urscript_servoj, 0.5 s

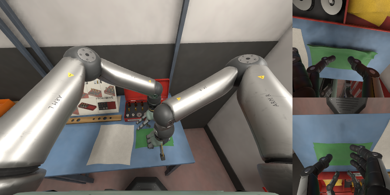R joints 101 16 -113 135 -71 -14 108, 349 -63 92, 15 2 -99, -14 99 0, 46, tips 0 -32 145, 23 30 147, 0 31 147, -23 31 147. L joints 106 -4 -128 88 -50 26 -79, 470 -45 67, -16 -1 -99, 14 -99 -1, 31, tips 0 26 145, 23 -103 129, 0 -22 146, -23 -101 131. Torso joints 788. Base. Head 0 45. Camera 137 -1 666, 70 0 -71, 0 -100 0
servoj([1.7641, 0.2835, -1.9659, 2.3491, -1.2474, -0.2449, 1.8803]) # right
rq_move(163) # right
set_thumb([0.000, -0.032, 0.145]) # right
set_index([0.023, 0.030, 0.147]) # right
set_middle([0.000, 0.031, 0.147]) # right
set_ring([-0.023, 0.031, 0.147]) # right
servoj([1.8506, -0.0753, -2.2261, 1.5307, -0.8807, 0.4554, -1.3800]) # left
rq_move(193) # left
set_thumb([0.000, 0.026, 0.145]) # left
set_index([0.023, -0.103, 0.129]) # left
set_middle([0.000, -0.022, 0.146]) # left
set_ring([-0.023, -0.101, 0.131]) # left
set_torso([0.788])
set_base([0.000, 0.000, 0.0000])
set_head([0.0002, 0.7855])

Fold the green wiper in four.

servoj([1.7978, 0.2145, -2.0221, 2.3362, -1.2030, -0.2601, 2.0124]) # right
rq_move(161) # right
set_thumb([0.000, -0.033, 0.145]) # right
servoj([1.8109, -0.1135, -2.2500, 1.4808, -0.8717, 0.4626, -1.4734]) # left
set_thumb([0.000, 0.025, 0.145]) # left
set_index([0.023, -0.102, 0.130]) # left
set_middle([0.000, -0.023, 0.146]) # left
set_ring([-0.023, -0.103, 0.129]) # left
set_torso([0.789])
